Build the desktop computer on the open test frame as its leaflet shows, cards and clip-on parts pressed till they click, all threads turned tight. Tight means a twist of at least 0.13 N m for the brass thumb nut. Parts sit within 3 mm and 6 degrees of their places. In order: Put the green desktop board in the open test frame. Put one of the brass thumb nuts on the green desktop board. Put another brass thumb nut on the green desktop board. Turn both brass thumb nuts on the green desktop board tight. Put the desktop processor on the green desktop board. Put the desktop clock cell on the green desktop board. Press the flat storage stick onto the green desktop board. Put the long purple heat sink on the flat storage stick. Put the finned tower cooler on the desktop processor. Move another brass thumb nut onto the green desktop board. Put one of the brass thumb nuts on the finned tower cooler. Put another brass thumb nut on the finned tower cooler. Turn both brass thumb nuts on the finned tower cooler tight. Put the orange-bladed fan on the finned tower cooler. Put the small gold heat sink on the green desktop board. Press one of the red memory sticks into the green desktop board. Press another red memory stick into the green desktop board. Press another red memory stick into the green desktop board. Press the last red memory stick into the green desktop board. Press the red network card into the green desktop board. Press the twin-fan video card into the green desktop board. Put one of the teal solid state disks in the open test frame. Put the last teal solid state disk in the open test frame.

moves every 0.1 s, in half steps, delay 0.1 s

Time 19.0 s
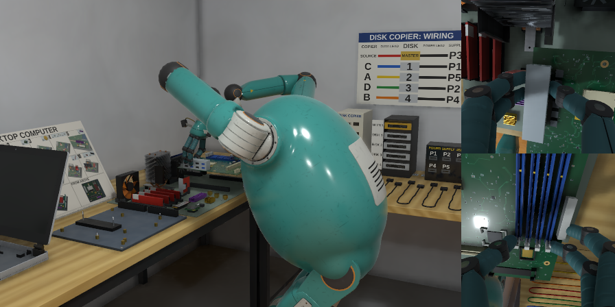C512 R508604730509599494533503594050t500464645i512542646m488520646e567544767 L465602698470595498545516588022t500520645i512481646m488481646e457523630

R451498409e376534512 L448500406
R450498408e370532502 L446500407
R452500407e370530489 L446500407498500501500
R452500407e371522476 L446500407
R453500409e374518462 L446500407
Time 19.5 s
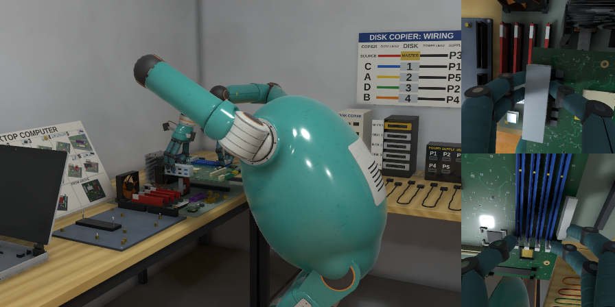C512 R495604705509599494533503594050t500464645i512542646m488520646e533552766 L452602673470595498545516588022t500520645i512481646m488481646e445519606

R450500408e379514452 L445502405
R452500407e390508445 L446500403
R453498409 L445498405
R453500409 L446500407e494506398
R451502409 L443502406e500510397
